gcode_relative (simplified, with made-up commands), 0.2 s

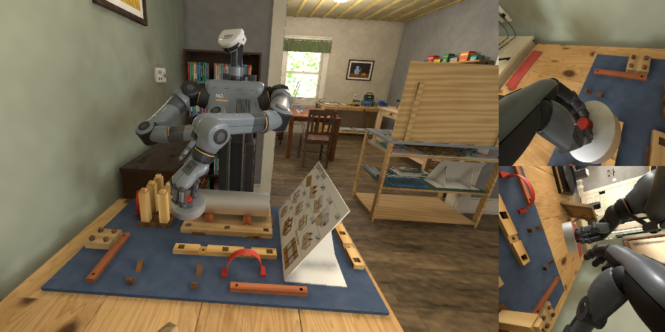R 488 -111 1014, 22 -60 -77, 97 22 11, 96, tips 17 -26 116, 30 119 115, 6 119 117, -19 120 113. L 679 -60 968, -32 -1 -95, -73 63 25, 19, tips 16 -29 123, 25 -64 125, 6 -64 125, -14 -59 121. Base. Camera 1332 159 1322, -94 -5 -34, -7 100 5

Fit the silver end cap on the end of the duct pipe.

T1 G91 G1 X14.2 Y24.5 Z-0.2 A-8.6 B0.0 C7.8 S96.0
T2 G91 G1 X1.3 Y3.6 Z3.7 A0.0 B0.4 C0.5 S4.1
T2 M100 (thumb) 0.7 1.4 0.8
